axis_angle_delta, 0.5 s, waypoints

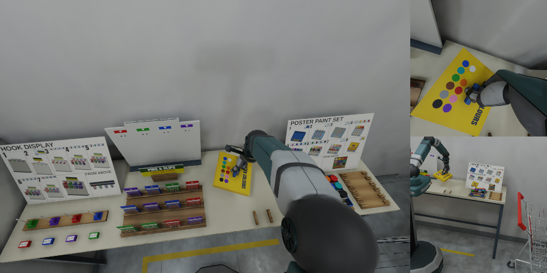R 134 564 143, -28 -44 -85, 40 75 -52, 0, tips 45 52 117, 20 46 120, 5 40 64. Base. Head 83 52. Camera -51 248 825, 8 62 -78, 99 -12 0

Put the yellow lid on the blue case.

position: -0.8 -0.8 -0.4; rotation: 0.03 -0.11 0.99 21.6; thumb: -0.7 0.0 0.2; index: 0.0 -0.2 -0.2; middle: 0.0 0.0 0.0
base: 0.0 0.0 0.0
